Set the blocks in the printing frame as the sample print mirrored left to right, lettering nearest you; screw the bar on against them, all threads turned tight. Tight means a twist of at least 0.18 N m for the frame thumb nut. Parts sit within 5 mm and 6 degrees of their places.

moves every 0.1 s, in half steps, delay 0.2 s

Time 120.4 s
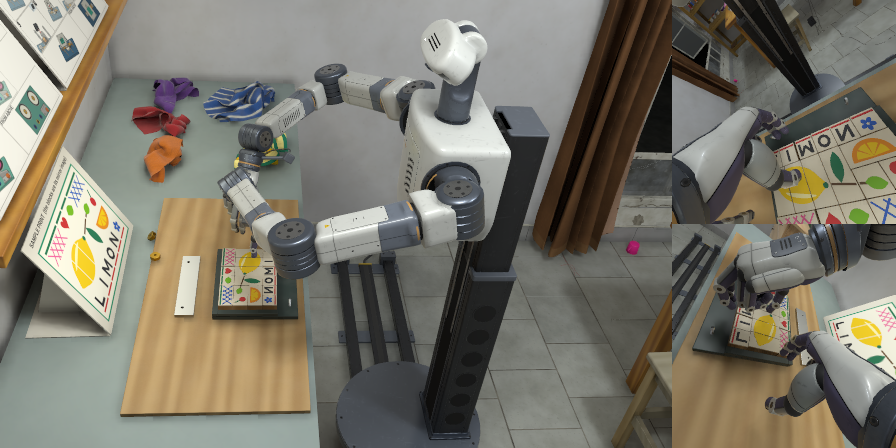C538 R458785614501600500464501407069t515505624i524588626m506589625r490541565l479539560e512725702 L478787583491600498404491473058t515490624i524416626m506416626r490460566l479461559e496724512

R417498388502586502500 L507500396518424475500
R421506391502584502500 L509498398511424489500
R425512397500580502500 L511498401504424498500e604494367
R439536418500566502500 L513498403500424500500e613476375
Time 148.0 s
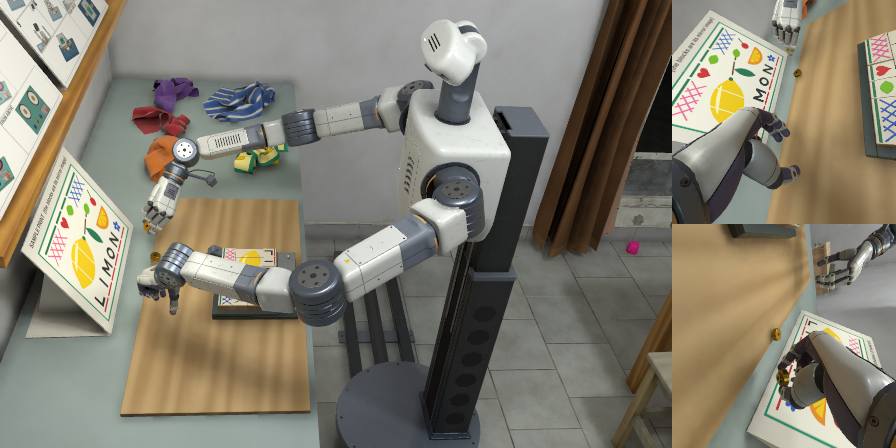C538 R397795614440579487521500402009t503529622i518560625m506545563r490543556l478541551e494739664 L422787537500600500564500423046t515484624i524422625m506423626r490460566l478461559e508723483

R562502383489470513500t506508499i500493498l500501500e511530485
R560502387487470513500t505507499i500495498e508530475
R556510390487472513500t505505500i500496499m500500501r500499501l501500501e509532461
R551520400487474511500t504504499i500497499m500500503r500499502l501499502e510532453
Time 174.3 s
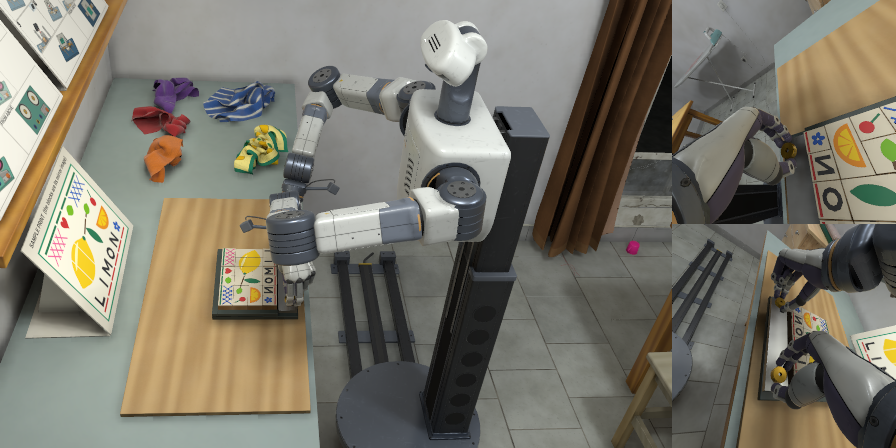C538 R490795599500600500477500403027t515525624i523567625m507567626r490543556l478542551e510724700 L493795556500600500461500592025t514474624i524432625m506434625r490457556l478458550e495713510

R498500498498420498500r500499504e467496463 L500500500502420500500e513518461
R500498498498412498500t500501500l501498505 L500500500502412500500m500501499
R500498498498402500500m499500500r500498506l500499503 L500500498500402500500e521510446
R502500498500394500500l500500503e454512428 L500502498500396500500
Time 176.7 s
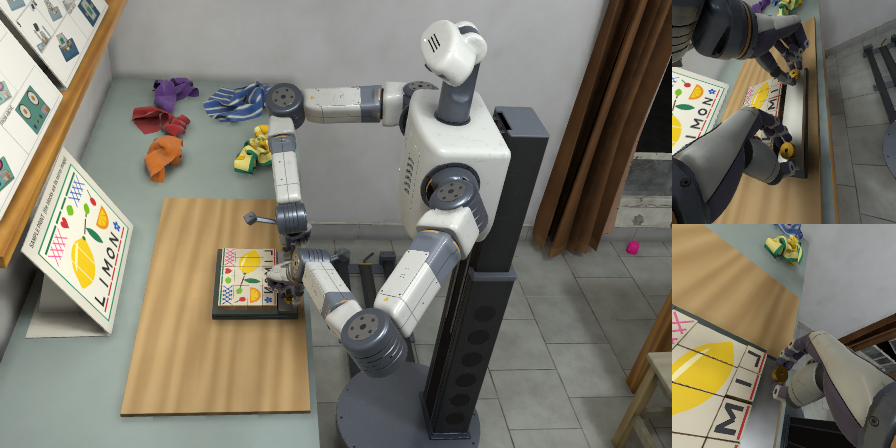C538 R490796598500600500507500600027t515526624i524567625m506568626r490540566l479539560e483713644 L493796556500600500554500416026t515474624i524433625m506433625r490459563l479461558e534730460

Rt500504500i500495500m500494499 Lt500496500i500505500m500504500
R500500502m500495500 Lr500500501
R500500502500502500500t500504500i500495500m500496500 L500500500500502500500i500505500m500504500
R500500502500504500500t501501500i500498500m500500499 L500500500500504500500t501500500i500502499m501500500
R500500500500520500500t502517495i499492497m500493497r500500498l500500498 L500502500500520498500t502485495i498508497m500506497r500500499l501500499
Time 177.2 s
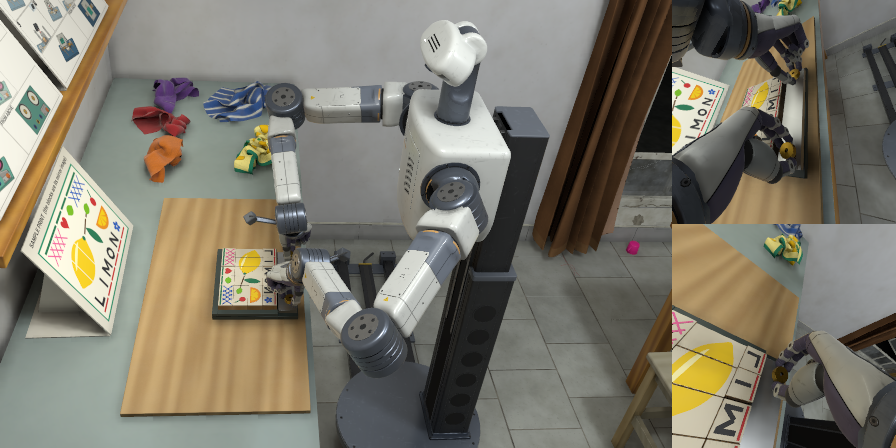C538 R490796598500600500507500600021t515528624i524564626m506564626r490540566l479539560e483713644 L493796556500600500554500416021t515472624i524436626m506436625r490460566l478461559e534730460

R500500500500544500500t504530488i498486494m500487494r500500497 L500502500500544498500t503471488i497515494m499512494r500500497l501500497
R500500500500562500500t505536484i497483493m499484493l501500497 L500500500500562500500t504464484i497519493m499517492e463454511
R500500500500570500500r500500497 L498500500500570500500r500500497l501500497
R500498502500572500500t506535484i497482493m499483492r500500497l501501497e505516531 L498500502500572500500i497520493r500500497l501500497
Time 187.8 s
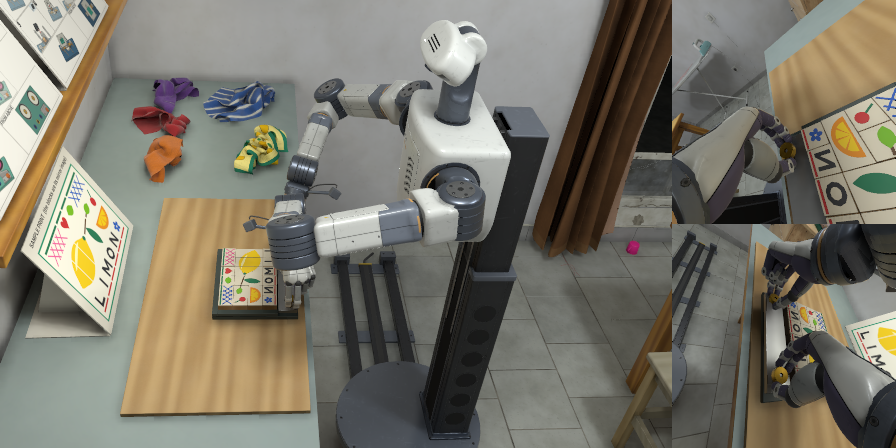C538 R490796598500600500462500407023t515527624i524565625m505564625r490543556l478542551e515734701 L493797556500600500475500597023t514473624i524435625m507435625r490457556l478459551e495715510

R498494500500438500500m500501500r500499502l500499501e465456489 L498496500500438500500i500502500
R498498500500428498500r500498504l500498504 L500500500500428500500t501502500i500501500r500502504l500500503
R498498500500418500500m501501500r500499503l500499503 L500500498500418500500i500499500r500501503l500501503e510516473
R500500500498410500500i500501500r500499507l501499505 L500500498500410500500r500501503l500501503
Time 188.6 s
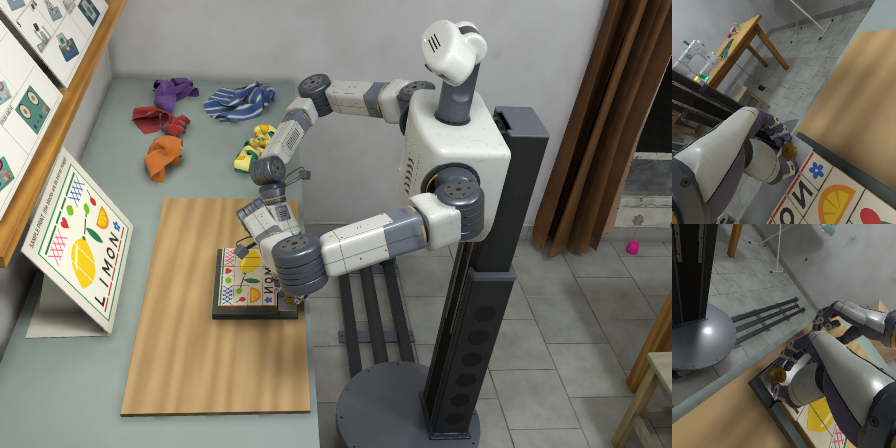C538 R490795599500600500557500418026t515526624i524568625m506567625r490540564l479539557e503727691 L493796556500600500405501531026t515474624i524433625m507433625r490458560l478460555e499721500

R500500498500390500500e450496407 L500500498502392502500l500500502e547508418
R500500498500390500500 L500500498502392500500r500500502l500500502
R500500498502392500500e460478410 L500500498502392500500r500500502
R500500500502392500500 L502500498500392500500r500500502e563494421
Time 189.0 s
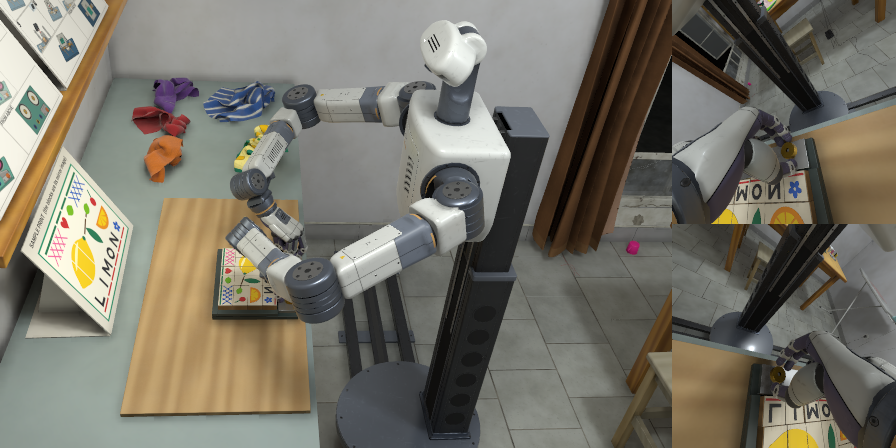C538 R490795598500600499598500481026t515526624i524568625m506568625r490540566l478539559e493728675 L493796556500600499410500456027t515474624i524432626m507432626r490459562l479461558e507723485

R500500500502394502500 L502500498500396502500r500500502
R502502500500400500500e483482438 L504498500500404502500r500501501
R500502500500408500500e483464444 L504500500502410502500r500501501
R500502500500416502500e484456450 L502502500502416502500r500501501
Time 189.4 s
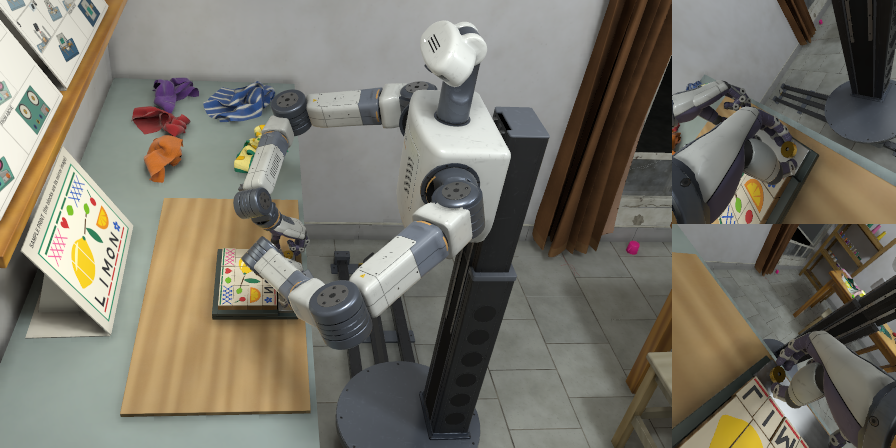C538 R490795598500600500584500554026t515526624i524568625m506568625r490540566l478539560e486724658 L493796556500600499466499406027t515474624i524432626m507432626r490459565l479461559e519723469

R500504500500420502500 L502504502500420500500e545524472
R502506500500422500500 L502504504500422500500e556564479
R502508500502434500500 L502506500502432500500e555572489
R500504498502450500500 L500504500502448502500
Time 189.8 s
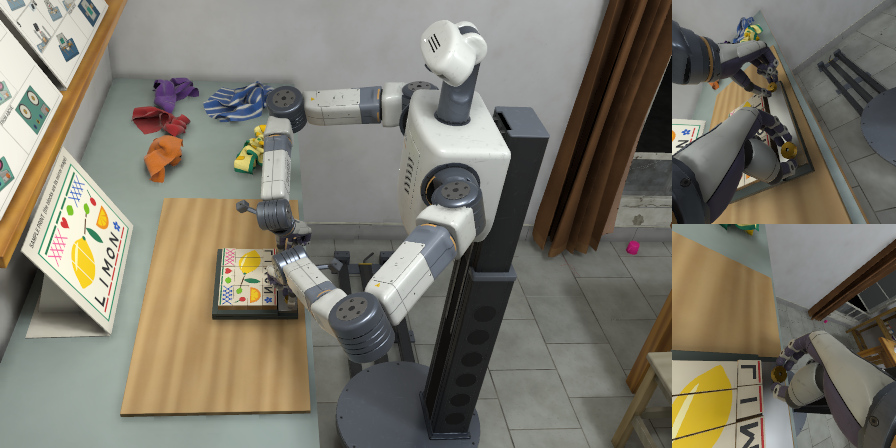C538 R490796598500600499537500593026t515526624i524568625m506568625r490540566l478539560e484717648 L494796556500600499525499403027t515474624i524432626m507432626r490460566l479461559e528722462

R500504500500472500500 L498504500500470500500
R500502500 L498502500500488500500
hold
L500500500
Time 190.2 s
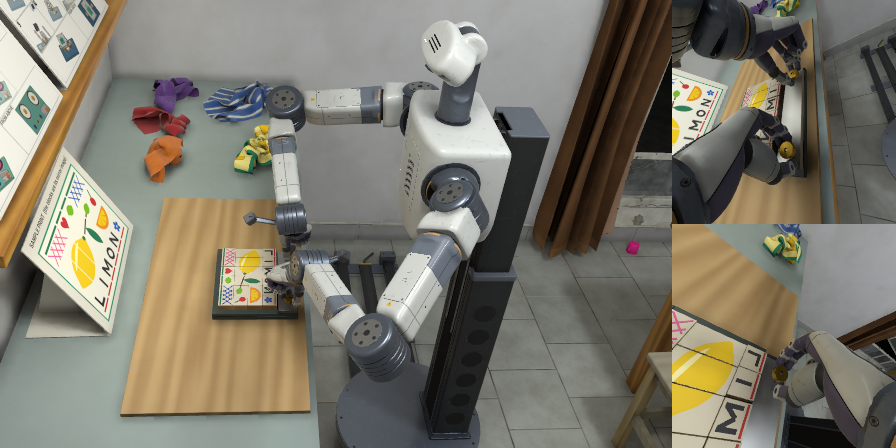C538 R490797598500600500507500600026t515526624i524568625m506568625r490540566l478539560e483715644 L494797556500600500554500416027t515474624i524432626m507432626r490460566l479461559e536733460

R500500500500500500500t500505500i500496500m500496500 Lt500495500i500506499m500506499
R500500502
R500498504t500505500i500496500 L498500502m500505500
R500498502500502500500t501505499i500498500 L498500502498502500500t501496499m500502499
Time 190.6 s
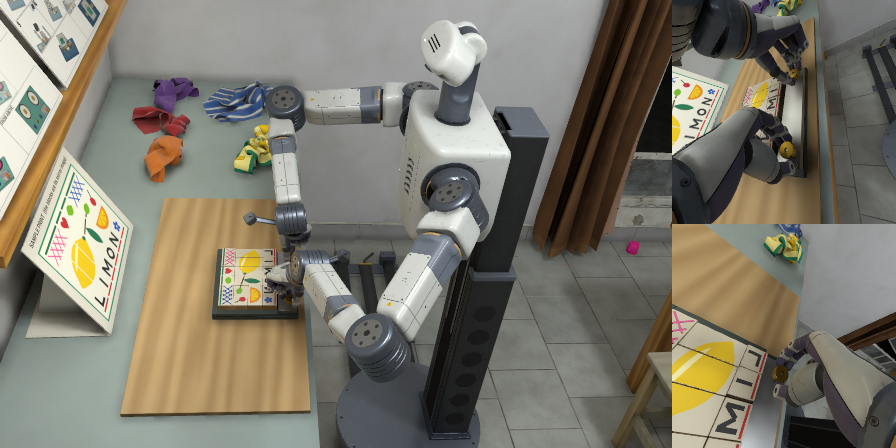C538 R490797598500600500507500600023t515528624i524566625m506566625r490540566l478539560e483715644 L494797556500600500554500416023t515472624i524435625m507435625r490460566l479461559e536733460

R500500500500508500500t502521493i499492498m500493497r500500498l500500498 L500500500500506500500t502480493i498509497m499508496r500500498l500499499
R500500500500528500500t504534486i498486495m499486494r500500497l501500497 L500500500500528500500t504468487i497515495m499514493r500500497l501500497
R500500502500550500500t504534484i497484494m499485493e503512514 L500500500500552500500t503475491i498512496m499511495l501499497
R502500504500566500500t504533485i497483494m499483493r500500497l501501497 L500500502500566500500t503476491i498513496m500512495r500500497
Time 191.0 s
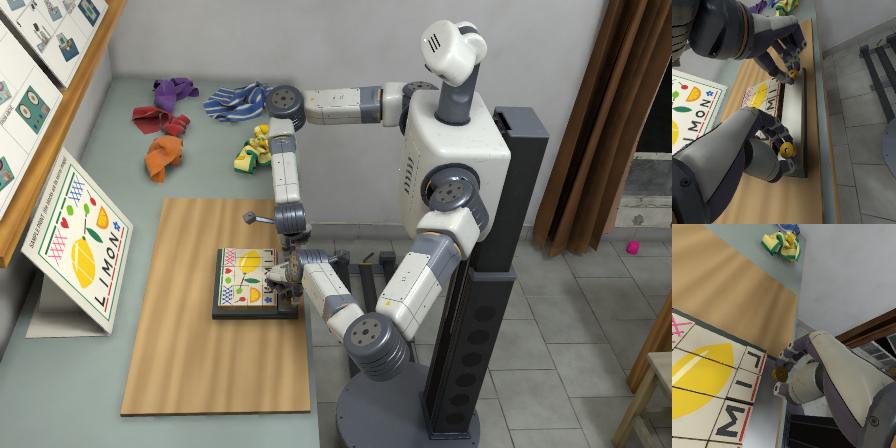C538 R490797598500600500512500599019t515531624i524564625m506565625r490540565l478539559e483715645 L493797556500600500551500414018t515470624i524436625m506437625r490460565l478461559e536733460

R502498504500576500500t505532486m500484493r500500497 L500500502500574500500t501474490i498515495r500500497l501500498
R502498502500582500500t505531487i498484495m500485494l500500498e507518535 L500500502500582500500t501473489m500512495l500500498
R502500502500588500500t505529488i498487495m500487494r500500497l500500498 L502500502500590500500t501472489r500500497l500500498
R502500502500596500500t504526490i498489496m499489495l500500498e511514553 L502500500500596500500t501470487i498516494m499513494l500500498
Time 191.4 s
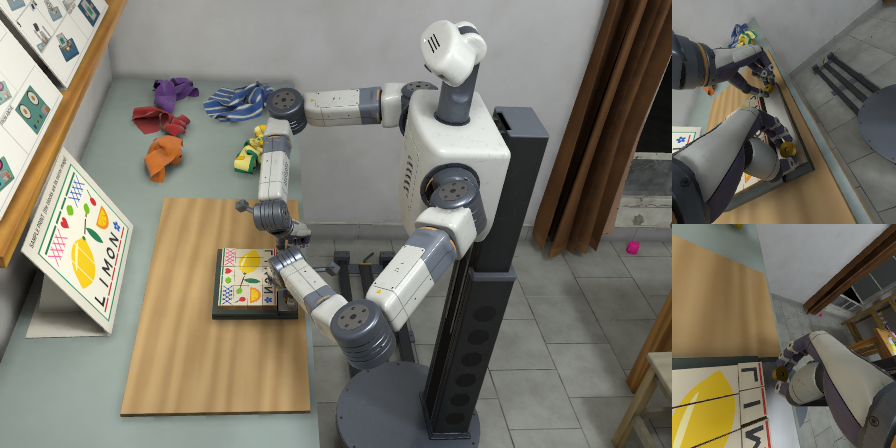C538 R490797598500600500556500583017t514531624i524563625m506563625r490540561l479540555e484719649 L493797556500600500505500400017t517469624i524436625m506438624r490460561l479460555e529726462

R502500502500598498500t504522492i497491497m500491496r500501497l500501498 L502500500500598500500t501471488r500499497l500499498
R502500500500598500500t504520493i498492497m500492497l500501498e520514570 L502500500500598500500t501473489i497515495m499512495l500499498
R504500500498598500500t504519494i498492498r500501498e523508576 L502500502500598500500
R504500500498598500500 L502500500500598500500t500475491i497513496m500511496r499499499l500499499
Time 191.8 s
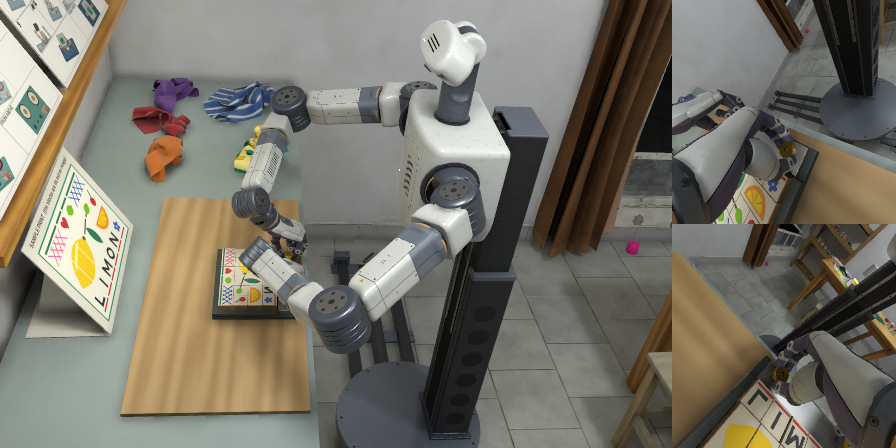C538 R489797599500600501596499528017t514531624i524563625m506564625r490541558l479540553e486722659 L493797556500600500440500420016t516469624i525437625m506438624r490459558l479460553e519727471

R502500500500598500500t504521492i498491497m499491496r499501499l500501499 L500500500498600500500t500476491r499499499l500499499e445490576
R502500500500598500500 L500500502498598500500i499513496m500510496e447480576
R502500498498598500500 L500500500498598500500t500478492i499512496r500499499e454474572
R502500498498598500500t505526490i498488496m500489496r500501499 L500500500500598500500t500479493i498511496m500509496
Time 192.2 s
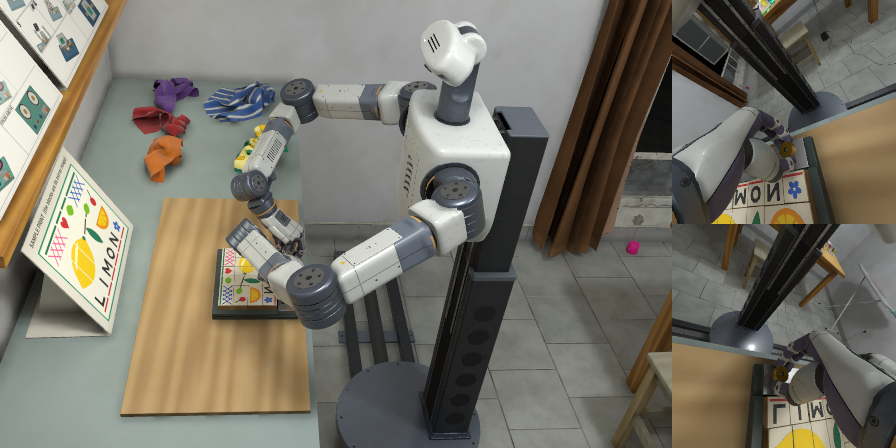C538 R490797599500600501591500460018t514531624i524563625m506564624r490542557l478541551e492724674 L493797556500600500402500478017t515469624i524437625m506437625r490458557l478458551e508727485

R502500498500598502500t505530488i498486495m500487495e544486570 L500500500500598500500t500480493r500499499e471482562
R502500498500594502500t505531487i498485495r500501499 L500500500500594500500t500481493
R500500498500586500500 L500500500500586502500t500480493i498511497
R500500498498580500500t504529488i497486495e535508539 L500500500500580502500t500478492i498512496m500510496e483468539
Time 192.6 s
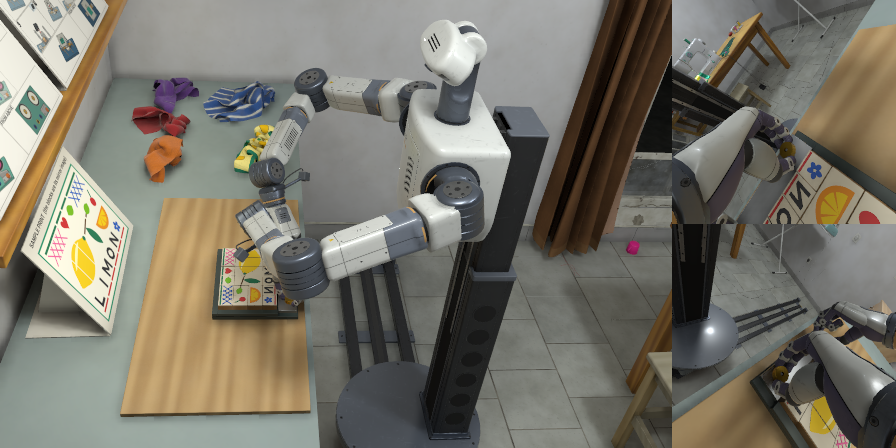C538 R490797599500600501543501410017t515531624i524563625m506563624r490542556l478542551e501723690 L493797556501600500411501546017t515469624i524437625m506437625r490458556l478458551e500723499

R502500498500578500500t504528489i497488496m500489495e545540534 L500500498500578500500t500476491i498513496m500511495e479450538
R500500498500576500500t504526490m500490496e554568527 L500500498500576500500
R498500498500564500500t505525491i498489497 L500500500500562500500
R498500498500544500500t505524491i498490496m500490496 L500500500500540500500
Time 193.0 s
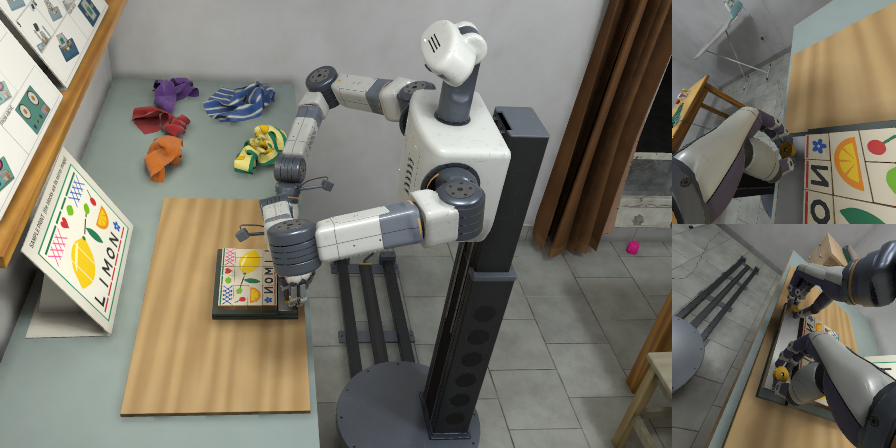C538 R490797599500600500487500401017t514531624i524563625m506563624r490543556l478542551e509724699 L493797556500600500452500588017t514469624i524437625m506437625r490457556l478458551e496717508

R498500498500524500500t505523492i498490497 L498500498500520500500
Rt505522493i498491497m500491497 L498500498500508500500
hold
Rm500492497 Lt502477492i498512496
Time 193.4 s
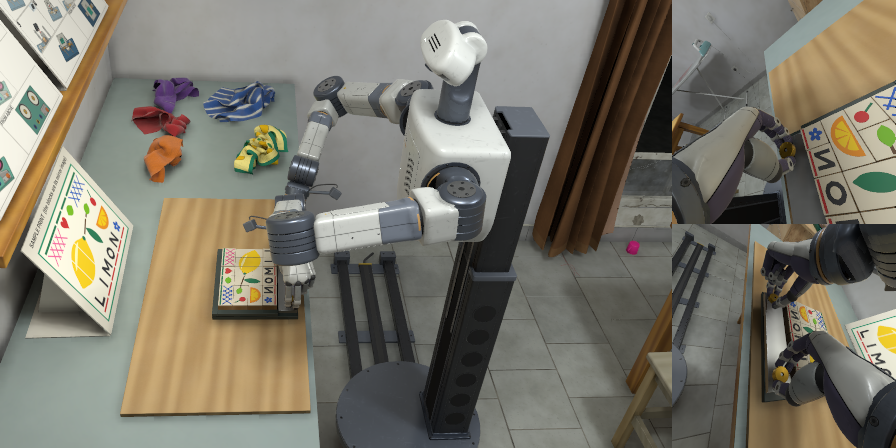C538 R490797599501600499460500408017t514531624i524563625m506563625r490543556l478542551e515733701 L493797556500600500476500597017t514469624i524437625m506437625r490457556l478458551e495713511

Rt504520493i498491497 Lt502479492i498511496m500510496
R498500500502498500500t502510498i499496499m500496499 L500500500500498500500t501489497i499505498m500505498
R498500500502496500500t500499500i500501500m500501500 L500500500500496500500t500500499i500499500m500499500
R498498500t500498500i500502500m500502500 L498498500t500502500i500497500m500498500
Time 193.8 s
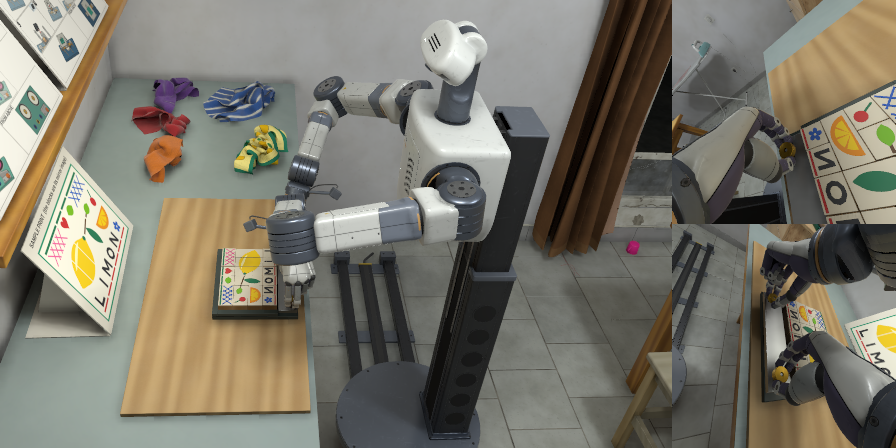C538 R490797599501600500460500408018t515531624i524563625m506563625r490543556l478542551e515733701 L493797556500600500476500597017t514470624i524437625m506437625r490457556l478458551e495713511

R500496500500498500500t500497500i500504500m500504500 L498496500t500503500i500497500m500497500
R500494500500486500500 L500494500500486500500
R500494500500466500500i500501500m500501500 L500492500500466500500
R500496500500446500500t500498500r500499502l500499501e471460491 L500494500500444500500
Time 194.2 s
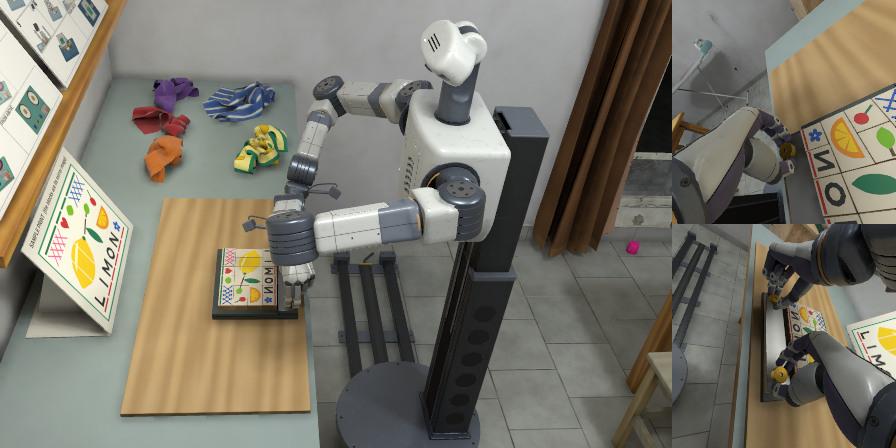C538 R490796599500600500463500407024t515527625i524566625m506566625r490543556l478542551e514732701 L493797556500600500474500597023t514473624i524434625m506434625r490457556l478458551e495713511

R498498500500430500500t500499500r500497503l501497503 L498498500500430500500r500502503l500500502e508514477
R496498500500422500500m500501500r500498506l500499504 L500500498500422500500r500503503l500500503
R498500500500414500500i500501500m500501500r500499504l500499503 L500500498500416500500i500499500m500499500r500503503
R502500498498408498500l500500502 L500500500500410500500t501501500r500500502e516516457
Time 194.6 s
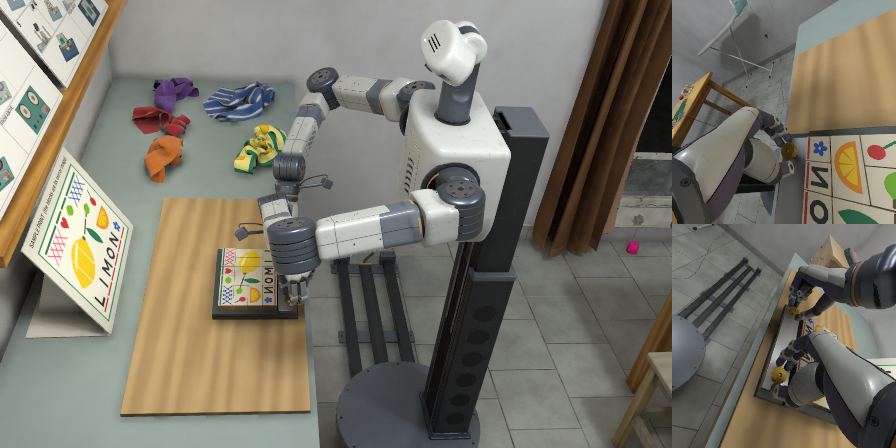C538 R490795599500600501503501400026t515526625i524567625m506567625r490541558l478540553e509726699 L493796556500600500437500578025t514473624i524433625m506433625r490459557l478458552e496716508

R500498498498402498500r500500502l500501503 L500502500502404500500r500499505l501502503
R498498498498396500500r500500502l500501503 L498500498502398500500l500501503e528512434
R500500498500392500500r500500502l501500502 L498500496500394500500r500500504
R500500498500392500500r500500502 L500500498500394500500r500500502l500500502e543510421
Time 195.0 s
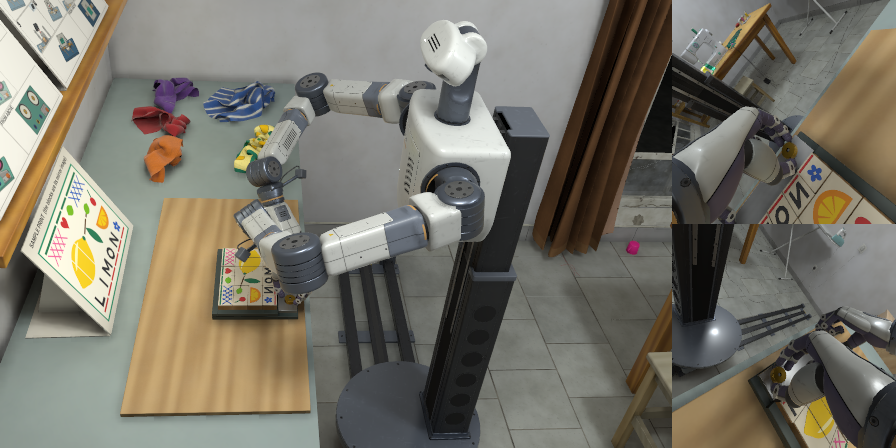C538 R490795599500600500564500423027t515526625i524568625m506568625r490540562l478540556e501726690 L493796557500600500402500522026t515474624i524432625m506432625r490460562l478459555e499719499

R500500498500392500500r500500502l501499501 L502500498500394500500r500500502
R500500498502390500500r500500502e458484408 L502500498502392500500e555500417
R502502500502390500500e462474408 L502500498502392502500l500500501
R500500500502394502500r500500501l500500501 L502500498500394502500r500500501
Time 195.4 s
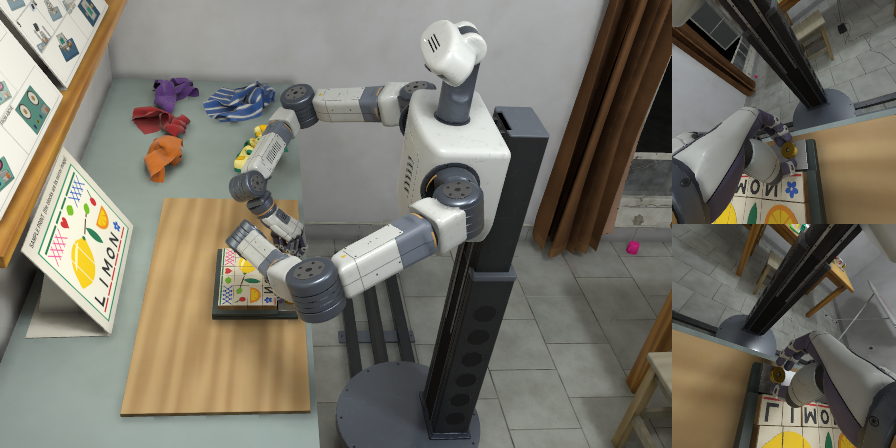C538 R490795598501600499600499491027t515526625i524568625m506568625r490540565l479540558e492727672 L493796556501600499415500447027t515474624i524432625m506432625r490460565l478460558e507722483

R500500500500398502500e480480432 L502500500500398500500l501501501
R500502500500408502500 L504500500502408500500
R500502500502414500500e488478453 L502500500500416502500
R500504500502420500500e486460453 L502502502500422502500e535496471
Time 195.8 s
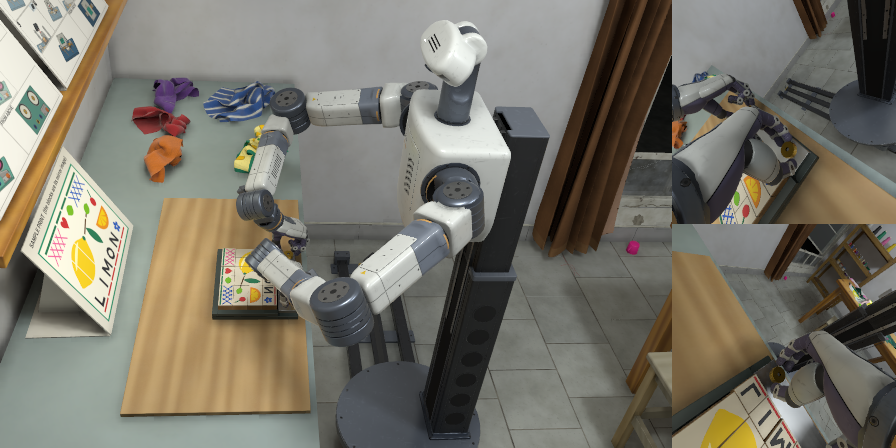C538 R490795598500600499579500561027t515526625i524568625m506568625r490540566l479539559e486722656 L493796556501600499474500403027t515474624i524432625m506432625r490460566l478460559e519720468

R500504500500424500500 L504504504502424500500e544532474
R500506500500430500500 L504506502502430500500e554566479
R502506498500440500500 L500506498500440500500e549568486
R500504500500456500500 L498504498500452502500
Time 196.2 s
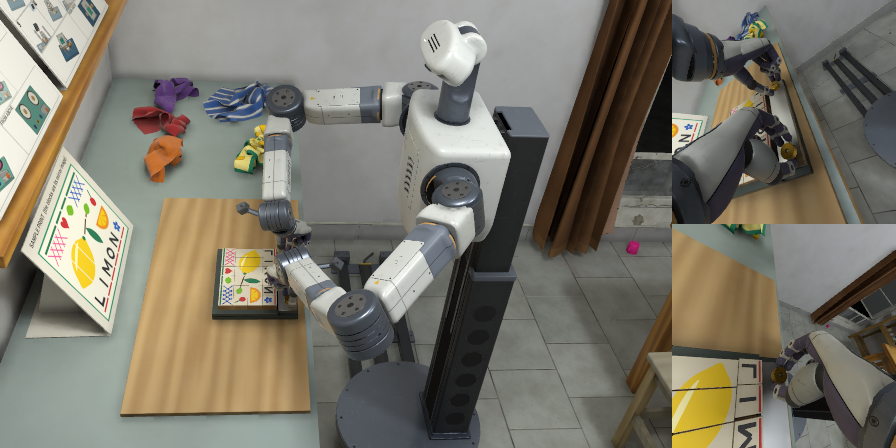C538 R490796598501600500534500594027t515526625i524568625m506568625r490540566l478540559e483716647 L494796556501600500529500404027t515474624i524432625m506432625r490460566l479461559e527720462

R500502500500476500500 L498502500500472502500
hold
hold
hold
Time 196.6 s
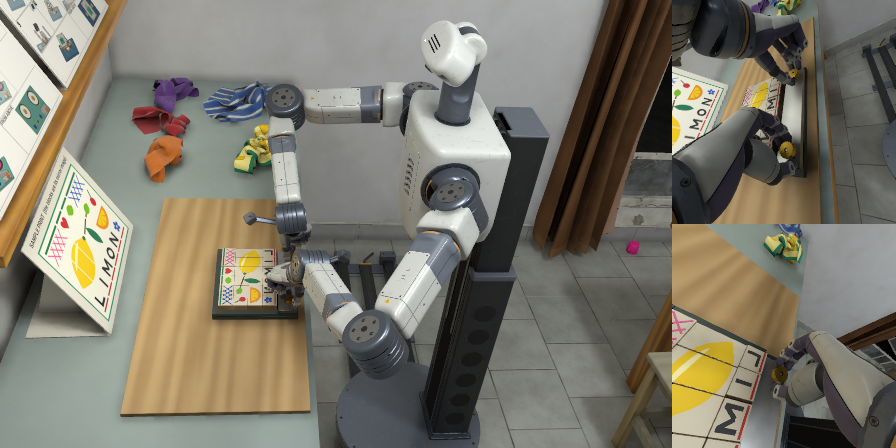C538 R490797598501600500507500600027t515526625i524568625m506568625r490540566l478540559e483714644 L494797556500600500554500416027t515474624i524432625m506432625r490460566l479461559e535731460

hold
hold
R500500502
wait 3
R500500502t500506500i500496500m500495500 L498500502t500497500i500504500m500505500
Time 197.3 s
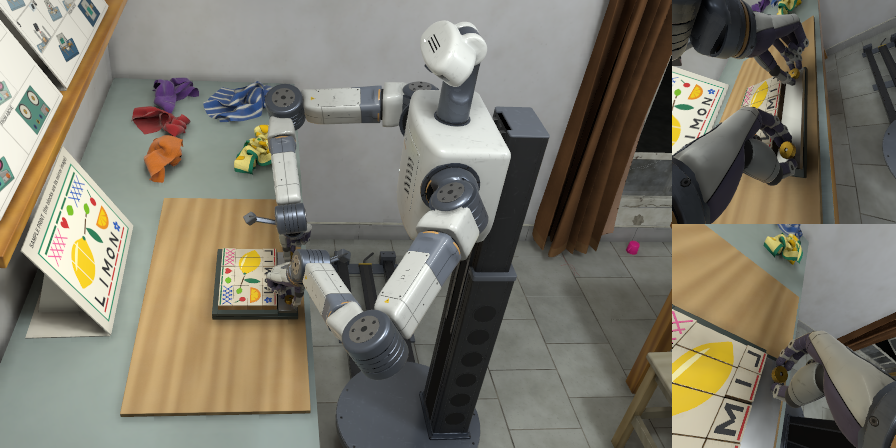C538 R490797598501600500507500600027t515526625i524568625m506568625r490540566l478540559e483714644 L494797556500600500554500416027t515474624i524432625m506432625r490460566l479461559e535731460

hold
R500500502500502500500i500495500 L498500502500502500500i500504500m500505500
R500500500500508500500t501505499i500499500m500499500 L500500500500508498500i499500500m500501500
R500500502500530500500t502515495i499495498m500495497r500500498l500500498e501504506 L500500500500530498500t502484496i499507498m499506497r500500498l500500499
R500500502500552500500t503524491i498491496m500491495r500500497 L500500500500554500500t503470489i498514495m499513494r500500497l500500497
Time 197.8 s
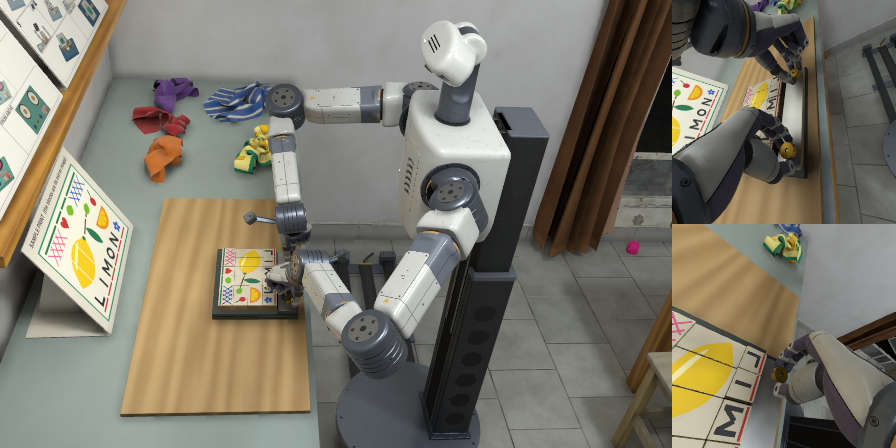C538 R490797598501600500508500600021t515528625i524564625m506564625r490540566l478540559e483714644 L493797556500600500553500415021t515473624i524436625m506437625r490460566l479461559e535731460

R498500502500568500500t503524491i498490497m500490496l501500497 L500500502500568500500t504465484i498518493m499517491
R500500502500574500500t503527490i498489497m500489496r500500497 L500500502500574500500r500500497
R500500502500580500500t504531486i498486495m499486494r500500497l501501498e505514533 L500500502500580500500t503466484i497519493m500517492r500500497l501499498
R500500502500588500500t504530487l501501498 L500500502500588500500t503468486i496518494m500516493l501499498
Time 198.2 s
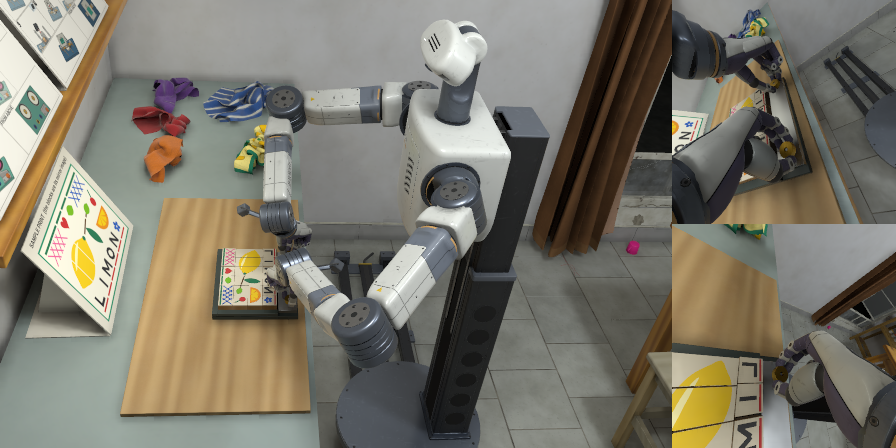C538 R490797598500600500545500589018t515531624i523564625m506563625r490540563l479540557e483716647 L493797556500600500517500402016t516469623i524437625m506438624r490460563l479461557e530725461

R500500502500596500500t504529488i498487495m499488494r500500497l500500498 L500500502500594500500t502470487i496517494r500500497l501499498
R502500504500598500500t504527489i498488496m500488495l500500498e515514564 L502500502500598500500t502473489i497515495m499514494l500500498e445508555
R502500502500600500500t503526490m501489495r500501497l500500498 L502500502500600500500t501477492i498513496m499512496r500499497l500500498
R502500502500600500500t503525491i499489497m501490496l500501498 L500500500500600500500t501480493i498511496m499510496l500500498
